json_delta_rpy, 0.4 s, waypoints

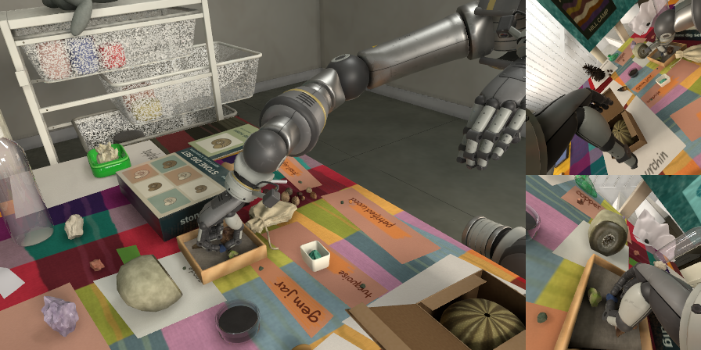R 882 -267 12, 1 0 -100, 94 -33 1, 3, tips 14 27 91, 15 47 92, 5 37 58, -8 34 52, -18 34 46. L 597 24 234, 0 0 -100, -100 0 0, 81, tips 13 10 103, 18 -89 104, 3 -90 105, -11 -90 102, -24 -88 86. Camera 1080 311 475, -40 -79 -47, -86 50 -9

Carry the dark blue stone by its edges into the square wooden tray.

{"right": {"position": {"x": 0.0, "y": 0.1, "z": 2.4}, "rotation": {"roll": 0.0, "pitch": -0.1, "yaw": -0.5}, "grip": 0.10, "thumb": {"thumb_x": 0.0, "thumb_y": -4.1, "thumb_z": 0.0}, "index": {"index_x": -0.5, "index_y": 5.7, "index_z": -0.1}, "middle": {"middle_x": 0.0, "middle_y": 0.0, "middle_z": 0.9}, "ring": {"ring_x": 0.0, "ring_y": 0.0, "ring_z": 1.0}, "little": {"little_x": 0.3, "little_y": 0.1, "little_z": -0.1}}, "left": {"position": {"x": 0.1, "y": 0.1, "z": 0.1}}}
